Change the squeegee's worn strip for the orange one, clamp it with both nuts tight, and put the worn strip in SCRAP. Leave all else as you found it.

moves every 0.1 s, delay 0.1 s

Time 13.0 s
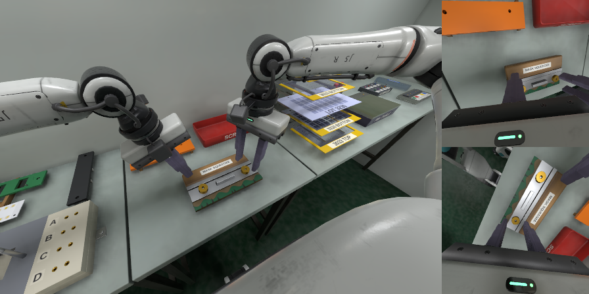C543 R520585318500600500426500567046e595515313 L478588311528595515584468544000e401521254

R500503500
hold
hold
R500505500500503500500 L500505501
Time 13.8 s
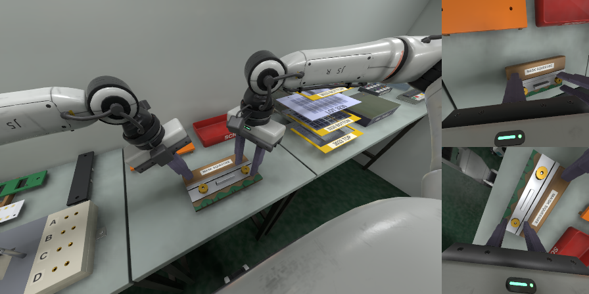C543 R520591318500600500429500570046e595517314 L478592312528595515584468544000e401523255

R500507500 L500506500
hold
hold
R500501501500500500460
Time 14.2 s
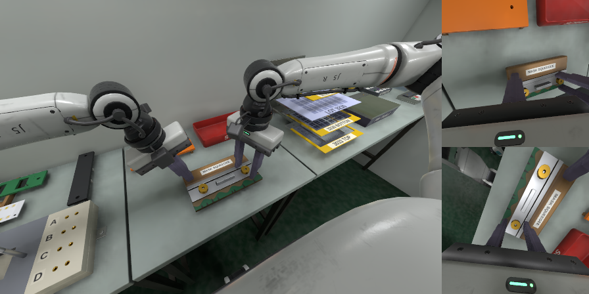C543 R520593318500600500429500570046e595518315 L478593312528595515584468544000e401524255

R500501501500500500460
R500500501500500500460
hold
R500500500500500500462
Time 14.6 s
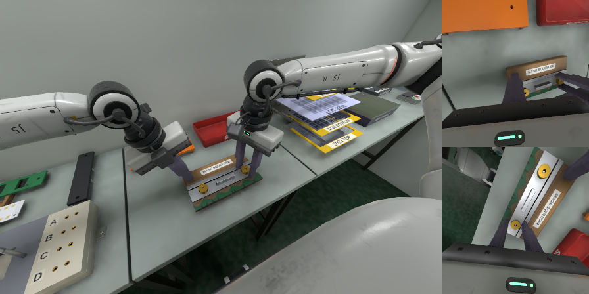C543 R520593318500600500429500570027e595518315 L478593312528595515584468544000e401524255

R500500500
hold
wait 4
R500500500500494500500
R500500500500485500500
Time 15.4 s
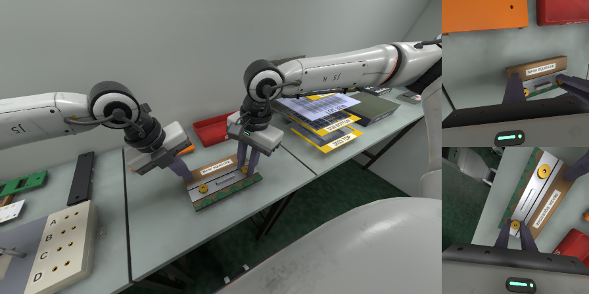C543 R520593318500600500426500567024e595518315 L478593312528595515584468544000e401524255

R500500500500473500500
R500500500500462500500e500500500
R500500500500453500500
R500500500500446500500
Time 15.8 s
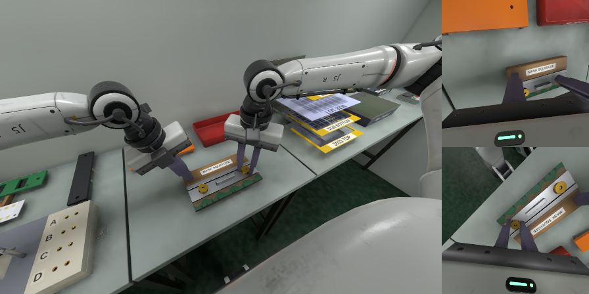C543 R520593318500600500404500530024e595518315 L478593312528595515584468544000e401524255

R500500500500443500500
R500500500500442500500e501502500
R500500500500442500500
R499500500500442500500
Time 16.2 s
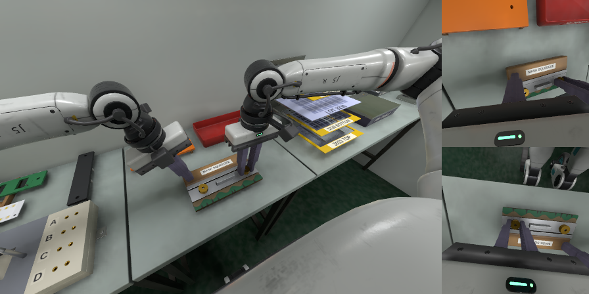C543 R520593318500600500421500438024e595520315 L478593312528595515584468544000e401524255

R499500500500442500500
R499500500500442500500e498502501
R499500500500442500500
R499500500500442500500
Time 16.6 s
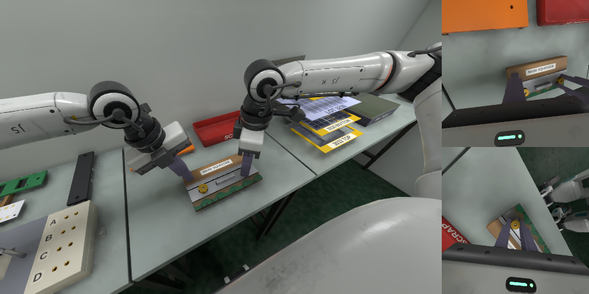C543 R520593318500600500497500400024e595522316 L478593312528595515584468544000e401524255

R499500500500442500500e499502501
R499500500500442500500
R499500500500442500500
R499500500500442500500e500502501
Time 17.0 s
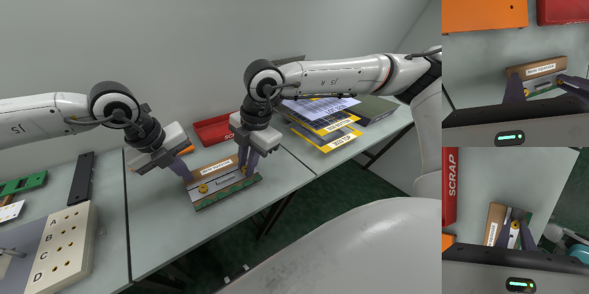C543 R520593318500600500567500425024e595523316 L478593312528595515584468544000e401524255

R499500500500442500500
R499500500500442500500
R500500500500442500500e500502500
R500500500500442500500
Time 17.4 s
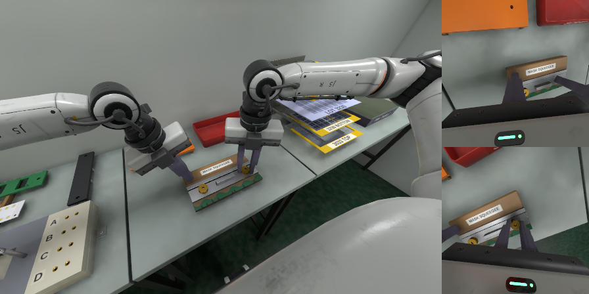C543 R520593318500600500599500514024e595525316 L478593312528595515584468544000e401524255

R500500500500442500500
R500500500500442500500e501501500
R500500500500442500500
R500500500500446500513
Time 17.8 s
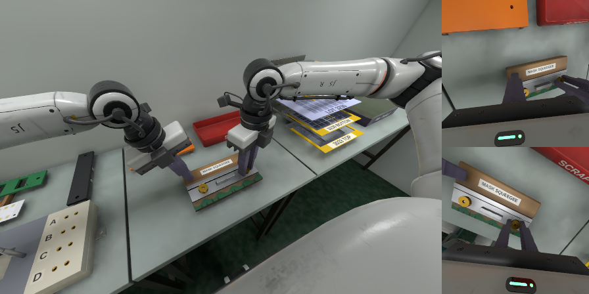C543 R520592318500600500562500579024e595525317 L478593312528595515584468544000e401524255

R500500500500466500500
R500500500500488500500
hold
hold
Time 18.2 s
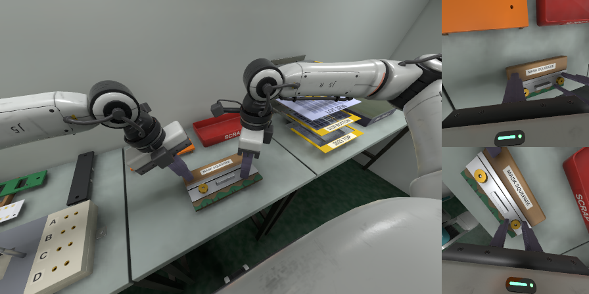C543 R520592318500600500525500597037e595526317 L478593312528595515584468544000e401524255

hold
R500500501500504500500
R500500501500524500500
R500501500500546500500e501495499
R500501500500557500500
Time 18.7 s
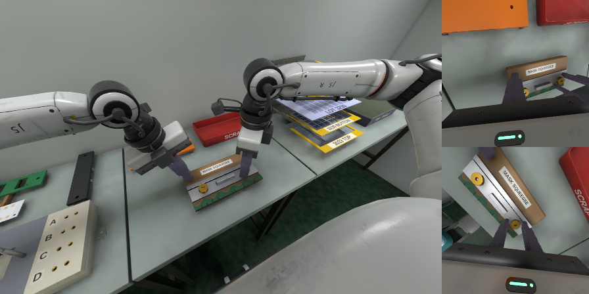C543 R520592318500600500548500588037e595526317 L478593312528595515584468544000e401524255

R500500500500559500500
R500500501499559500500
R500500501499559500500e500495499
R500501500500559500500
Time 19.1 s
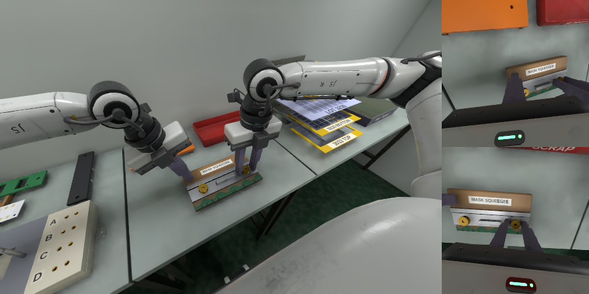C543 R520592318500600500596500529037e595525317 L478593312528595515584468544000e401524255

R499501500500559500500
R500501500500559500500
R500500500500558500500e500496499
R500500500500558500500
